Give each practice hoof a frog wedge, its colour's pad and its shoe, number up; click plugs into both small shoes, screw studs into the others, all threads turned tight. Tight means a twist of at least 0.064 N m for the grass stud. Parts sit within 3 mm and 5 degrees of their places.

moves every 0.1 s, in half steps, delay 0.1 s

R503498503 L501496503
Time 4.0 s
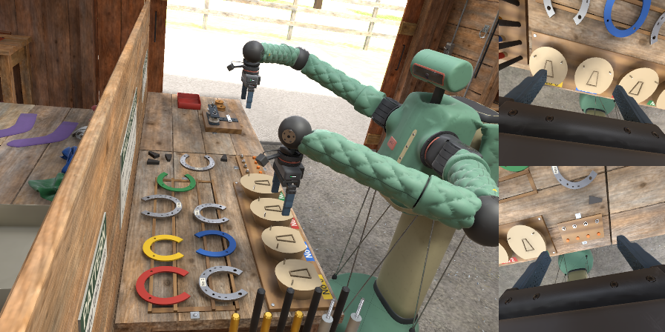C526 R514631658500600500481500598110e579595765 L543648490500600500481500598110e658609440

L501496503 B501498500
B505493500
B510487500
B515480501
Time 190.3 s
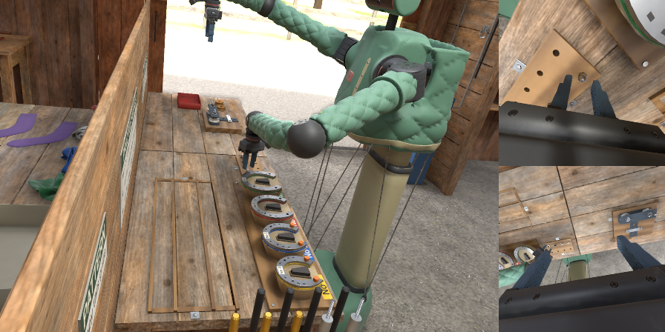C526 R465578701500600500480500598110e530541808 L527697638500600500425500434033e560607521

L501528496
L503516497
hold
hold
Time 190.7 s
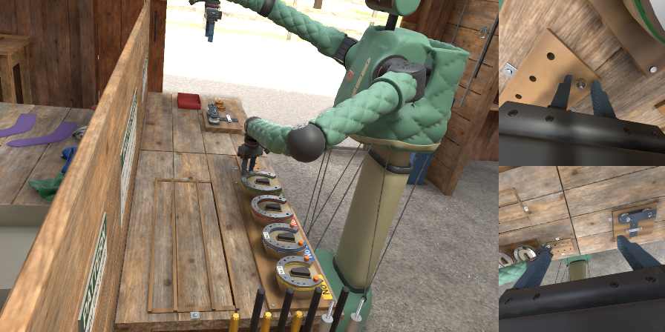C526 R464579701500600500480500598110e530541808 L526703637500600500425500434033e561611522

L502498501500500500479
hold
hold
hold
hold
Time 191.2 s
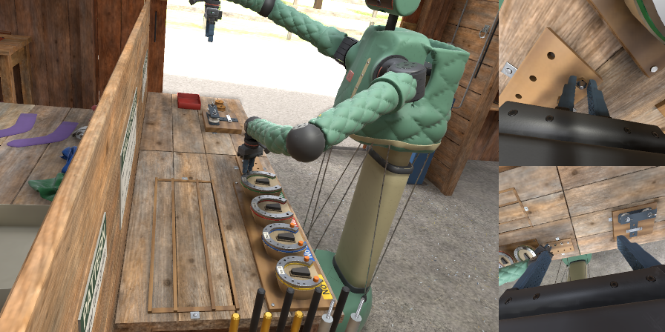C526 R465578701500600500480500598110e530541808 L526703638500600500425500434015e561611522

hold
L503496499500500500496
L503496499500500500505
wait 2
L503474499
L505450493499496502500e497472492
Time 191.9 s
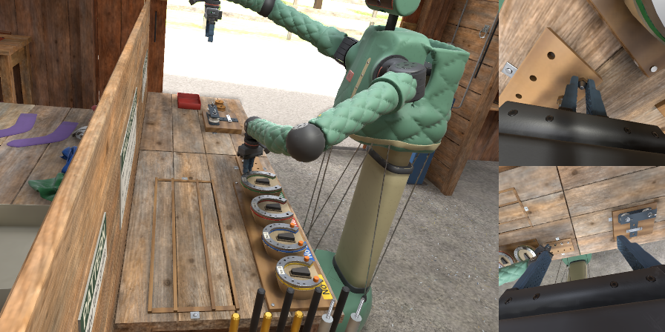C526 R465578701500600500480500598110e530541808 L526703637500600500425500434014e561611522

L515428467500476500500e517464468
L526420439500452500500e545466441
L537422414500430500500e573474421
L546434398500418500500e590478415
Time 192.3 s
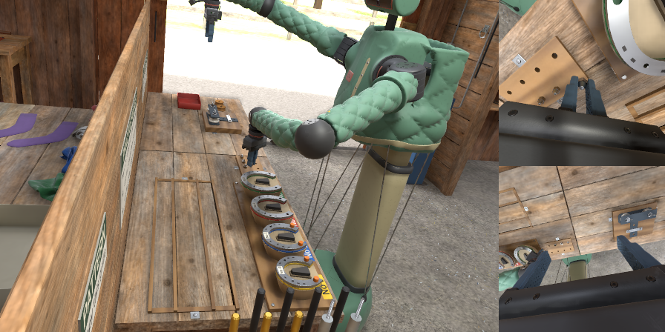C526 R464579701500600500480500598110e530541808 L530688629500600500443500418014e566604514

L550456386500408500500e606484413
L549474384500404500500e618492416
L550490380501400498500e626494423
L550496382501402498500e629492431
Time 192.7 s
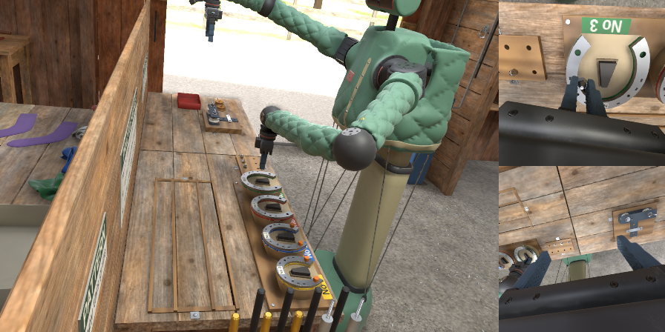C526 R465578700500600500480500598110e530541808 L539680605499600500507501400014e589600495

L550498380498400499500e630486438
L550498380498400499500e629480448
L551500385498404499500e626476456
L545500393500412500500
